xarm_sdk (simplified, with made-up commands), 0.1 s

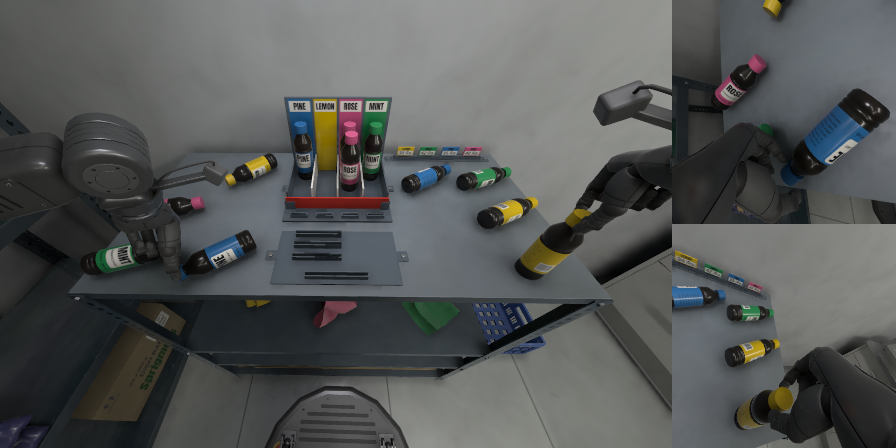R 385 -362 1044, 0 0 -100, 84 -55 0, 16, tips 15 25 124, 15 67 125, 6 45 62, -11 42 56, -22 42 51. L 348 298 938, -47 -2 -88, -73 -54 41, 23, tips 15 -21 124, 15 -73 125, 6 -43 74, -10 -40 66, -22 -39 60. Base. Head 2 40. Camera 141 2 1289, 67 2 -74, 3 -100 0
right.set_servo_cartesian([385.1, -362.4, 1044.5, -179.9, 0.1, 56.9])
right.set_gripper_position(139)
right.move_thumb(15.1, 25.2, 124.2)
right.move_index(15.4, 66.7, 125.2)
right.move_middle(6.5, 45.1, 62.4)
right.move_ring(-10.5, 42.4, 56.1)
right.move_little(-22.0, 41.9, 51.3)
left.set_servo_cartesian([347.7, 297.6, 938.4, 155.2, 14.0, -59.8])
left.set_gripper_position(200)
left.move_thumb(15.0, -20.6, 123.9)
left.move_index(15.3, -73.3, 125.2)
left.move_middle(5.9, -43.1, 73.7)
left.move_ring(-9.8, -40.0, 65.8)
left.move_little(-21.7, -38.8, 59.7)
base.move(0.0, 0.0, 0.0)
head.move(1.6, 40.3)

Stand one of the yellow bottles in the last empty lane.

right.set_servo_cartesian([384.0, -362.3, 1044.1, -180.3, -0.7, 58.4])
right.set_gripper_position(168)
right.move_thumb(15.6, 21.6, 124.2)
right.move_index(15.4, 70.2, 125.2)
right.move_middle(6.5, 44.4, 63.2)
right.move_ring(-10.7, 42.6, 55.8)
right.move_little(-21.6, 41.8, 51.2)
left.set_servo_cartesian([348.3, 297.5, 928.5, 155.2, 13.9, -59.7])
left.set_gripper_position(201)
left.move_thumb(15.1, -20.3, 123.9)
left.move_index(15.2, -73.3, 125.1)
left.move_middle(5.8, -43.1, 73.9)
left.move_ring(-9.8, -40.2, 65.3)
left.move_little(-21.6, -38.7, 59.7)
